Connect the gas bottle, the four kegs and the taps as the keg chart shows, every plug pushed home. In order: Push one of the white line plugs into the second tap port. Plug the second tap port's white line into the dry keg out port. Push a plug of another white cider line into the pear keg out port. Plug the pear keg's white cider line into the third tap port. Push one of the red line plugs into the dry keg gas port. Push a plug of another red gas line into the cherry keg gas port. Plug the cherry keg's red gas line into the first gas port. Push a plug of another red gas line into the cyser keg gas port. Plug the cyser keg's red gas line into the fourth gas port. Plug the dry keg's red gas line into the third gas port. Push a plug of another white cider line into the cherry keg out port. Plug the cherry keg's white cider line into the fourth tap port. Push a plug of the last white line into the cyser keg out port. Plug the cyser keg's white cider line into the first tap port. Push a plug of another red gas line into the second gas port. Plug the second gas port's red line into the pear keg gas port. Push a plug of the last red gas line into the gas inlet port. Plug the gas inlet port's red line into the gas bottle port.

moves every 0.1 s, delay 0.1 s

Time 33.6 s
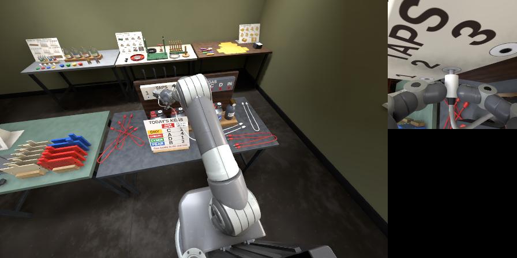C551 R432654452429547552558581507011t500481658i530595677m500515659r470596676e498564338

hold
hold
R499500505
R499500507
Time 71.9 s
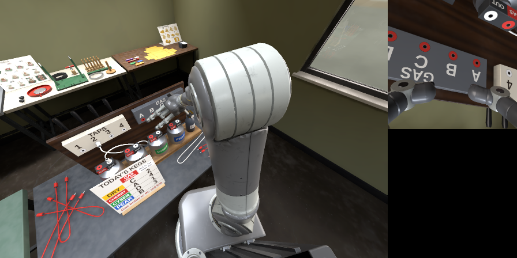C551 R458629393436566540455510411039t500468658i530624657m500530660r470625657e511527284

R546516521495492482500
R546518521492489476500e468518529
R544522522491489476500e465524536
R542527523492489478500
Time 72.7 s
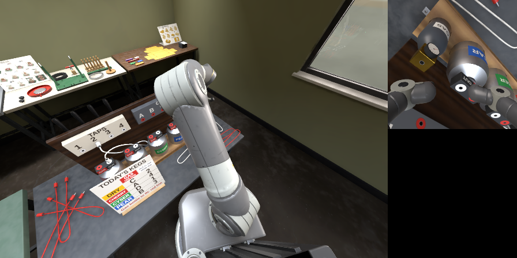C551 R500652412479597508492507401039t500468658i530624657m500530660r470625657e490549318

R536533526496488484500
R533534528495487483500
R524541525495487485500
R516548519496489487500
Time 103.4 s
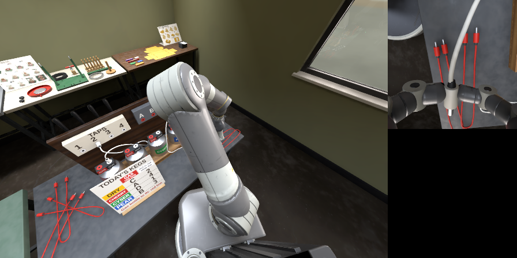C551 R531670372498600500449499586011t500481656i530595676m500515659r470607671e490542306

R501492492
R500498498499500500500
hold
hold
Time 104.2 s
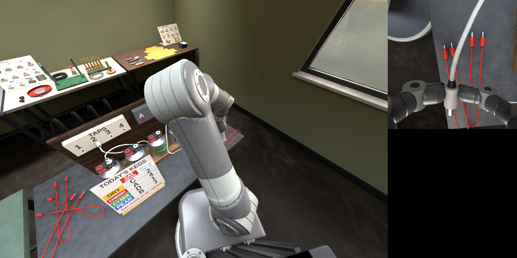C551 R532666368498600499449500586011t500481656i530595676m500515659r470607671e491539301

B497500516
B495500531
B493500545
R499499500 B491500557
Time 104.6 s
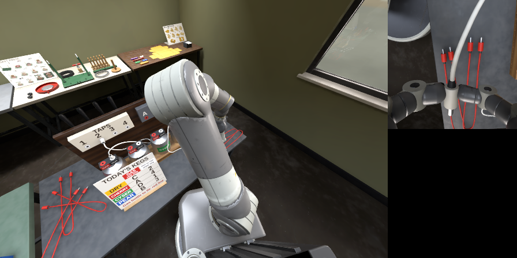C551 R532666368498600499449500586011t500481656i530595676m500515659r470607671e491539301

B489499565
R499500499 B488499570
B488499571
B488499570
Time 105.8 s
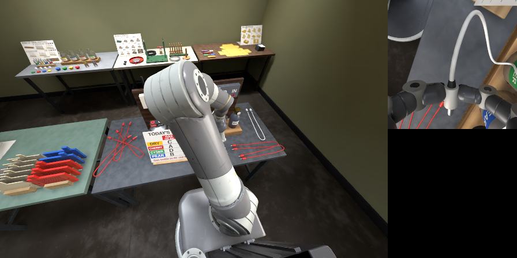C551 R532666368499600499449500586011t500481656i530595676m500515659r470607671e491539301

hold
hold
hold
R496493506500502504500
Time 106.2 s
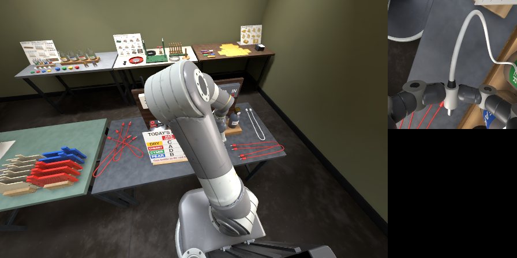C551 R532666368498600499449500586011t500481656i530595676m500515659r470607671e491539301

R491485513501505508500
R488477518502509514500
R485472520503512520500
R485471520504513522500
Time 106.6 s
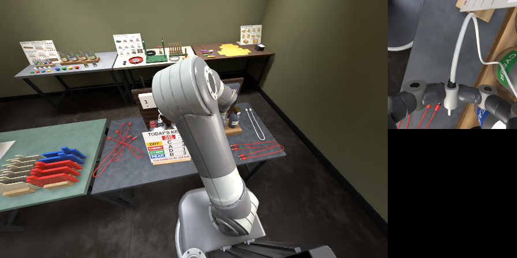C551 R527659374483599502458491590011t500481656i530595676m500515659r470607671e500535301

R486474519506513523500
R486477519508512523500
R488481519509512523500
R490486521509512524500
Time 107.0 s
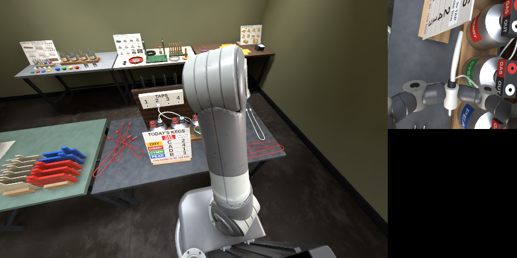C551 R521649381457589515479474594011t500481656i530595676m500515659r470607671e510532300

R491490522509512524500
R493495523509512523500
R493498524509513523500
R494500525508514523500
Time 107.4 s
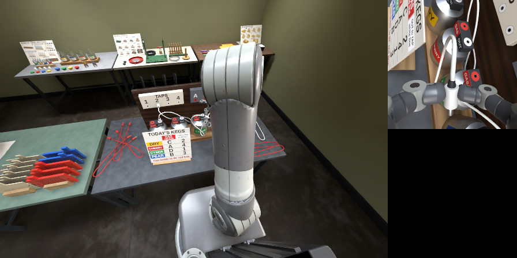C551 R516643392434567535507459591011t500481656i530595676m500515659r470607671e517533307

R494503525508514523500
R495505525507514523500
R495507524505516523500
R494508523503517522500e510520528
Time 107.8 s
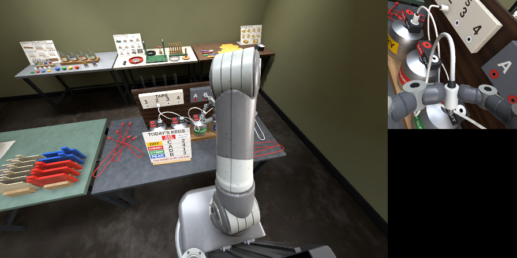C551 R513644405426535558543458580011t500481656i530595676m500515659r470607671e524542323

R493508522502518521500e507519524
R492509519501520519500e505515519
R493508517500521518500e502512514
R492507513499522516500e497509510
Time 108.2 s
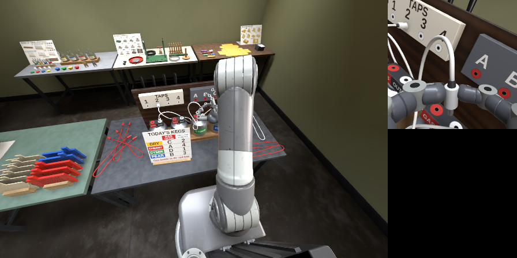C551 R510646413436515575570471565011t500481656i530595676m500515659r470607671e526547329

R490507511499523514500e492507507
R489508508499523512500e488507506
R490509507499522510500e485507506
R491509506500521508500e483509506
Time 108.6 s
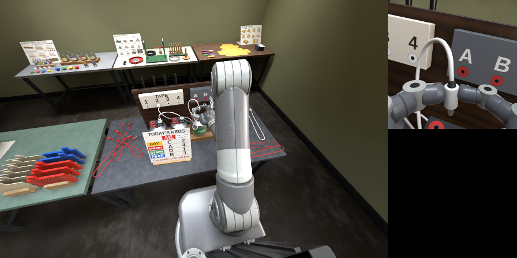C551 R507648419462504592592490539011t500481656i530595676m500515659r470607671e523550333

R492511505500519506500e483511507
R493511505500516505500e484512508
R495511505500512503500
R497511504500507502500
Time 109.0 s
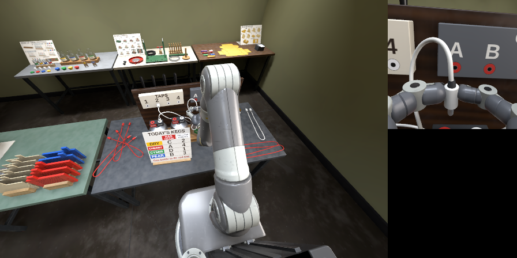C551 R505652422488501599599499512011t500481656i530595676m500515659r470607671e517554336

R498508503500503501500
R500504502
hold
hold
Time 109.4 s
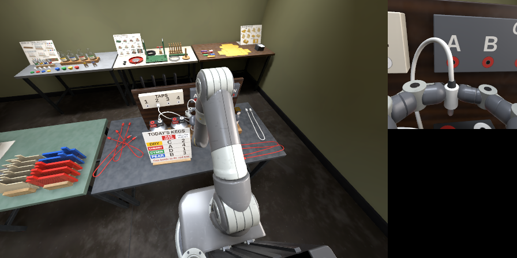C551 R504655424494501600600501506011t500481656i530595676m500515659r470607671e514557338

hold
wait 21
R499507500500501501500
R499514499
R499516500
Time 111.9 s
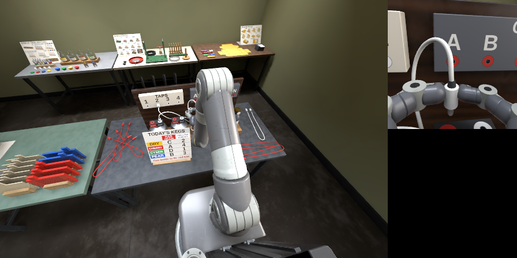C551 R504658424495501600600501505011t500481656i530595676m500515659r470607671e514560340

R499515500
R499511499
R500508499
R500505500
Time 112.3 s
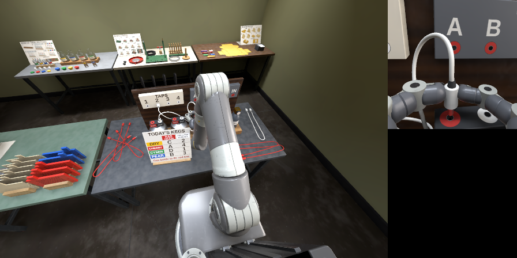C551 R503663424495501600600501505011t500481656i530595676m500515659r470607671e513564343

R500506500
R500506500
R500506500
R501506500
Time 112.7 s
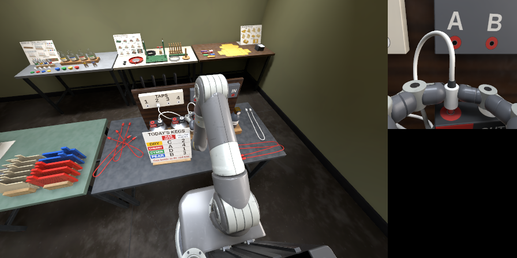C551 R503665424495501600600501505011t500481656i530595676m500515659r470607671e513567345

R501506500
hold
hold
hold
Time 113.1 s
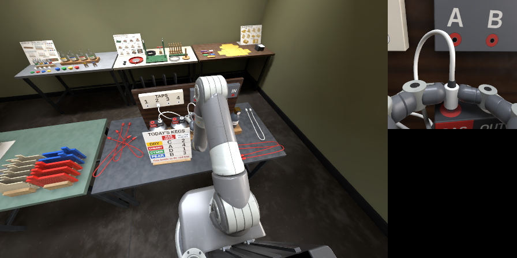C551 R504666424495501600600501505011t500481656i530595676m500515659r470607671e513568346

R500500500500500500500
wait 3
Rt500514494m500478488
R500501500t500511495i500506498m500483491r500504497
R500502500t500504499i500516491m500494497r500509493
Rt500497501i500524485m500504501r500517486
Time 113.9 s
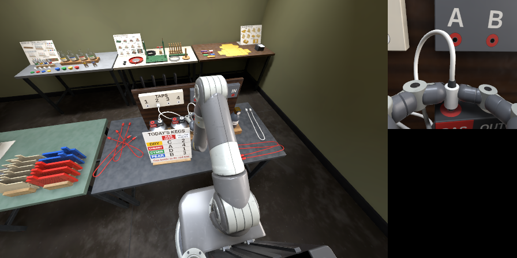C551 R503666424495501600600501505012t500481657i530601674m500516659r470608671e513568346

Rt500496501i500521486m500506501r500518486
Rt500496501i500514490r500518485
Rt500497501i500508493m500504500r500513488
Rm500501500r500509491
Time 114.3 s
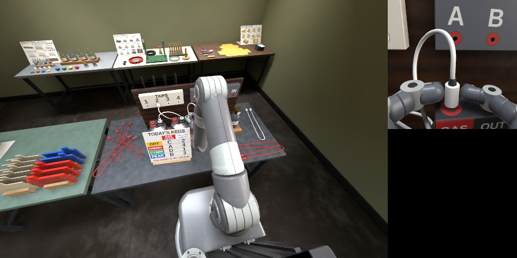C551 R503667424495501600600501505020t500477658i530621660m500521660r470623659e513568346

Rt500499500r500505494
R500499500495500500500t500501500m500499500r500506493
R500499500488500498500t500501500r500505494
R500498499484499497500r500505494
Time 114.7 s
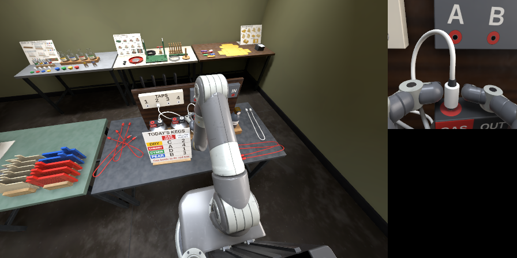C551 R504667424495506600600501505022t500477658i530624657m500521660r470625657e513566344

R500499499483499496500r500504494
R501499499483499496500r500504494
R501498499483499496500r500504493
R500498499483499496500r500506492
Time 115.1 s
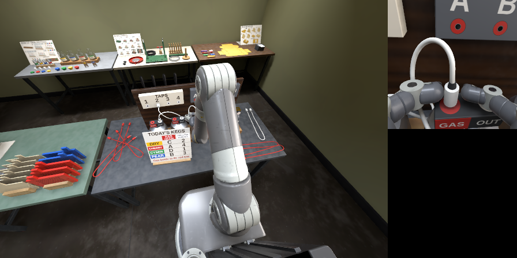C551 R504667423494530595600497507021t500477658i530624657m500521660r470624657e514553333

R500499499483499497500r500507490
R501499500483499497500r500508489
R501498500483499496500r500508489
R500498499483499496500r500508489
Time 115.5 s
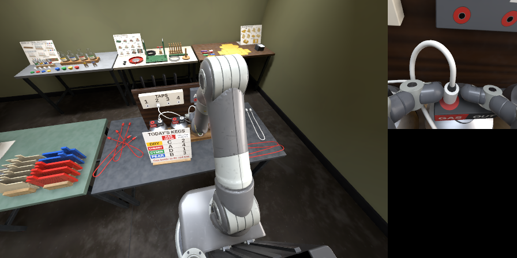C551 R504667423495552585599494510021t500477658i530624657m500521660r470627655e516543323

R500499499484499496500r500508489
R500499500489499498500r500507489
R501500500r500506490
Rr500506491
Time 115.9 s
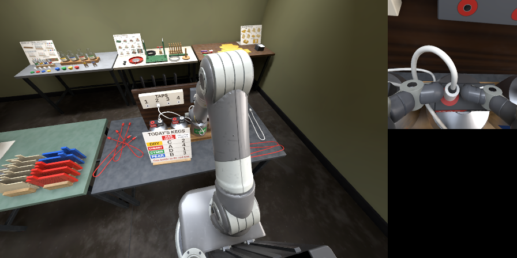C551 R504667423496568574599492513021t500477658i530624657m500521660r470631650e516539317

Rt500502500m500498500r500502496
Rt500505500m500495500r500496504
Rr500494506
Rt500499500m500495500r500496504
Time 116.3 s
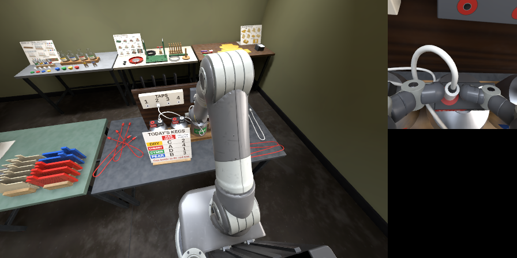C551 R504667423496568574599492513015t500480658i530624657m500518660r470625656e516539317

Rt500501499i500500501m500497499
Rt500507496i500497503m500488494r500499501
R500500500t500513493i500493506m500481488r500496503
Rt500515492i500493506m500478486r500492506
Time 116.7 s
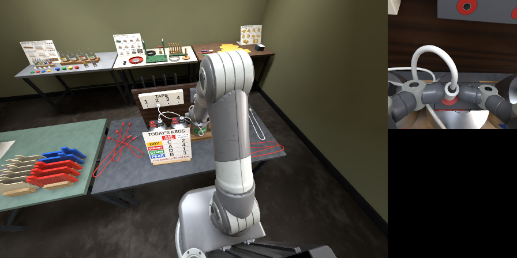C551 R504667423496568573599492513012t500480658i530622659m500515659r470621661e516539317

Rt500515492i500492506m500478487r500492507
R501499500i500492506r500492506
R501497500t500515492i500492506r500492505
R501494500t500516491i500492505r500492505
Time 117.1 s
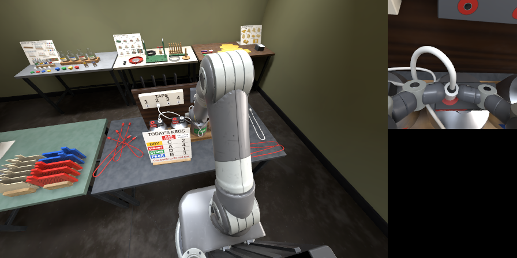C551 R504667422496568573599492513011t500480658i530614665m500514659r470612668e516539317

R501489500i500492505m500478487r500492505
R501485500i500492505r500492505
R500484500t500515492i500492505m500479487
R500484500t500512494i500492505m500484491r500496502
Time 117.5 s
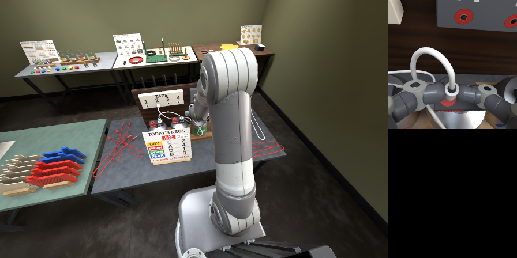C551 R504662423496568574599492513011t500481658i530605672m500515659r470601674e516537314

R500485500t500508496i500492504m500489495r500497501
R500491500i500496502r500499500
R500497500r500499500
Ri500499500r500498501
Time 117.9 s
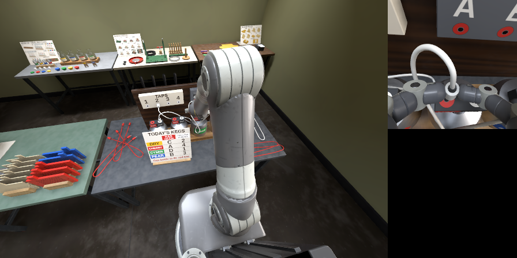C551 R504657423496568573599492513012t500481658i530597676m500516660r470597676e516534309

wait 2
Ri500499500r500499500
R500499500
R499491499500499499500
R497481499500497497500
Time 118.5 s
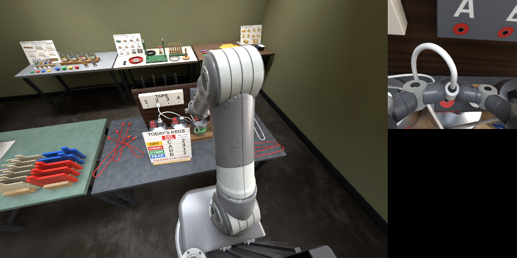C551 R504657423496568573599492513012t500481658i530595676m500516660r470594677e516534309

R492474497501492494500
R485473495502485491500
R481478493504480489500t500509496m500486493
R479486492506478489500t500511494m500484491
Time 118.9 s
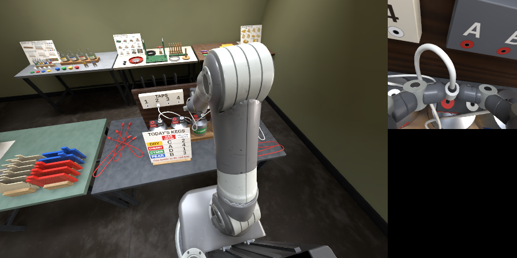C551 R500647421492567574595483525012t500481658i530595676m500516660r470595676e517531301

R478492492507478490500t500512494m500482490
R479494493507478490500t500514492m500480488
R482494494508479490500t500515492m500478487
R485494494510479490500t500515491m500477486
